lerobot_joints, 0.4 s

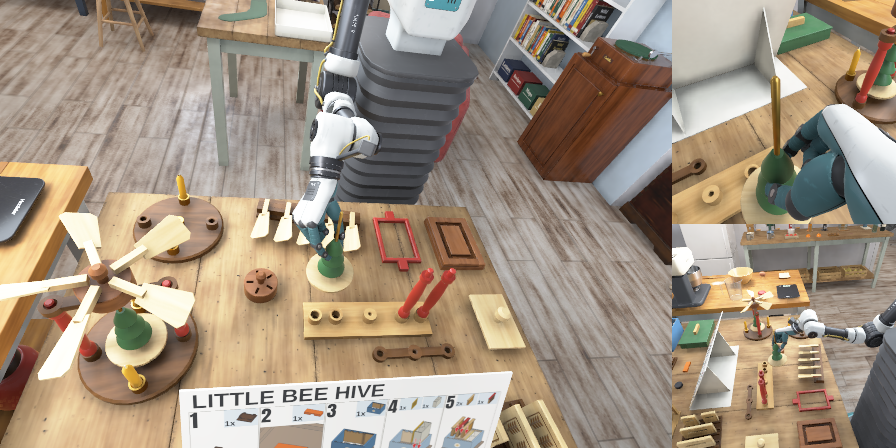R joints 12 8 97 -1 -62 64, 562 -281 161, 42 41 -81, 65 -76 -4, 10, tips 15 29 124, 15 64 125, 6 45 63, -10 43 56, -22 42 51. Torso joints 441. Base. Camera 976 -423 714, -64 21 -74, 13 98 17
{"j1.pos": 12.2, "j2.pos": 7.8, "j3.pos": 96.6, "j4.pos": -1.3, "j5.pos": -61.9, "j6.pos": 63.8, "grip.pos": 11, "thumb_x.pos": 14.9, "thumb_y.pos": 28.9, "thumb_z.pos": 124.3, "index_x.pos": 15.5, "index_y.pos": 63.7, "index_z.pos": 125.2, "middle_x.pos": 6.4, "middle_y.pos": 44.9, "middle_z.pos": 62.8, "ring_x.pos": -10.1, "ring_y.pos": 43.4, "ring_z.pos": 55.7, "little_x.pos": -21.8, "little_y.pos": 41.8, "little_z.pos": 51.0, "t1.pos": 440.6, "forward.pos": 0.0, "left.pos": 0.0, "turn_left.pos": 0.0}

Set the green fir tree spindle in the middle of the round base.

{"j1.pos": 2.5, "j2.pos": 13.2, "j3.pos": 104.9, "j4.pos": -17.2, "j5.pos": -69.7, "j6.pos": 93.4, "grip.pos": 0, "thumb_x.pos": 16.2, "thumb_y.pos": 42.0, "thumb_z.pos": 120.9, "index_x.pos": 17.4, "index_y.pos": 50.9, "index_z.pos": 121.4, "middle_x.pos": 6.4, "middle_y.pos": 44.1, "middle_z.pos": 63.4, "ring_x.pos": -10.0, "ring_y.pos": 43.0, "ring_z.pos": 55.8, "little_x.pos": -21.1, "little_y.pos": 40.9, "little_z.pos": 51.7, "t1.pos": 440.6, "forward.pos": 0.0, "left.pos": 0.1, "turn_left.pos": 0.0}
